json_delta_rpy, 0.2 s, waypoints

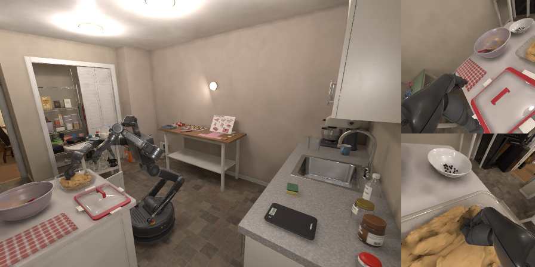R 630 -110 19, 2 32 -95, 65 -72 -23, 0, tips 36 66 99, 21 42 63, 5 38 61, -10 37 58, -22 38 54. L 456 402 319, 0 0 -100, -100 0 0, 96, tips 15 12 123, 21 -106 124, 4 -106 125, -13 -107 122, -28 -104 102. Base. Camera 714 1637 763, -66 -71 -25, -73 68 -2

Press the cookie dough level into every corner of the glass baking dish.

{"right": {"position": {"x": -1.4, "y": -7.6, "z": 15.8}, "rotation": {"roll": 0.4, "pitch": 1.9, "yaw": -0.6}, "thumb": {"thumb_x": -4.4, "thumb_y": -1.2, "thumb_z": 4.8}, "index": {"index_x": 0.6, "index_y": -0.2, "index_z": 0.0}, "middle": {"middle_x": 1.1, "middle_y": 2.6, "middle_z": 4.0}, "ring": {"ring_x": 0.3, "ring_y": 0.6, "ring_z": 0.3}, "little": {"little_x": 0.2, "little_y": 0.0, "little_z": 0.0}}, "left": {"position": {"x": 2.5, "y": -1.2, "z": -0.3}, "rotation": {"roll": 0.0, "pitch": 0.1, "yaw": 0.0}}, "base": {"forward": -0.1, "left": -0.2, "turn_left": 0.0}}
